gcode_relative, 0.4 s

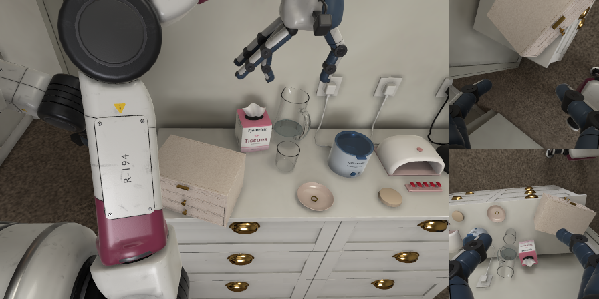R 403 -475 544, 0 0 -100, 0 100 0, 80, tips 0 -50 145, 23 103 129, 0 48 147, -23 103 129. L 440 -121 324, 48 -9 -87, -84 -33 -42, 80, tips 0 49 145, 23 -103 129, 0 -48 147, -23 -102 129. Camera -81 -326 808, 73 -4 -68, -3 -100 3

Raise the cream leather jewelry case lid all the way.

T1 G91 G1 X0.0 Y-0.1 Z0.0 A0.0 B0.0 C0.0 S80.6
T2 G91 G1 X-2.4 Y-40.9 Z-45.3 A3.5 B-5.2 C-14.3 S79.8
